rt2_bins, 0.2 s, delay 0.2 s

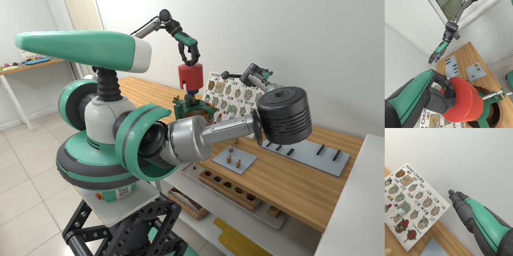R 625 -172 303, 43 14 -89, 85 27 45, 30, tips 56 104 74, 27 144 97, 5 153 102, -18 145 97, -40 123 85. L 531 123 415, 2 -1 -100, -23 97 -2, 16, tips 15 -32 124, 24 -63 125, 7 -64 125, -10 -43 56, -22 -42 51. Base. Camera -188 -598 669, 59 62 -52, 68 -73 -9

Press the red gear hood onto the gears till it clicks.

0 128 128 128 128 128 128 175 128 128 128 128 128 128 128 128 128 128 128 128 128 128 128 128 128 109 128 128 128 251 128 128 128 128 128 128 128 128 128 128 128 128 128 128 128 128 128 128
